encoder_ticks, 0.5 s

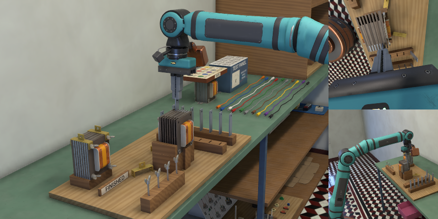R joints -8 16 72 3 92 89, 808 115 240, -1 5 -100, 99 15 0, 3. Base. Camera -61 1214 653, 61 -73 -31, -77 -64 -3
1958,2229,2863,2080,3097,3063,3,0,0,2048

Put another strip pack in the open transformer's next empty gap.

1948,2224,2911,2056,3050,3071,0,0,0,2048
